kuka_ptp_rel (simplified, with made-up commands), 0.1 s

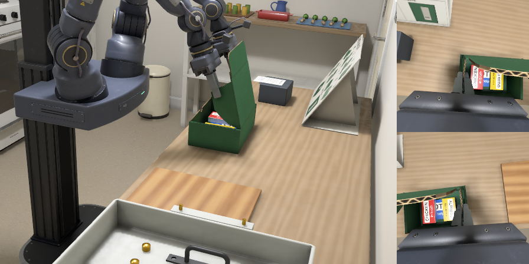R joints -43 31 -28 112 -29 26 42, 487 -102 180, 40 0 -92, -2 -100 -1, 2. L joints -60 39 -56 113 18 24 -3, 488 122 180, 40 0 -92, 0 -100 0, 2. Torso joints 536. Base. Camera 823 -1417 644, -26 88 -40, 95 31 6

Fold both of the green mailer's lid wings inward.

R: PTP_REL {A1 -7.38, A2 3.41, A3 -8.23, A4 4.26, A5 -3.31, A6 -8.29, A7 6.65}
R: GRIP(0.1)
L: PTP_REL {A1 -0.24, A2 -0.46, A3 1.56, A4 4.42, A5 0.86, A6 -8.53, A7 0.17}
L: GRIP(0.1)
